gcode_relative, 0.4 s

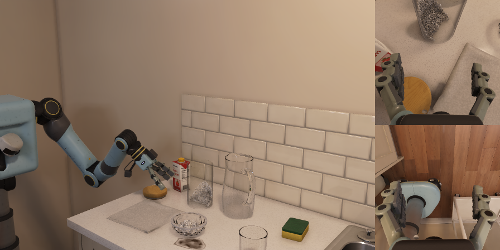R 515 -241 810, 0 0 -100, 0 -100 0, 104. L 578 413 990, 60 36 -72, 52 -86 0, 104. Camera 1573 -613 1537, -64 74 -22, 76 65 -1

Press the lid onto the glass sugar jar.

T1 G91 G1 X-0.1 Y-0.2 Z0.0
T2 G91 G1 X-42.7 Y-3.4 Z-0.2 A-4.8 B8.2 C-13.9 S104.0
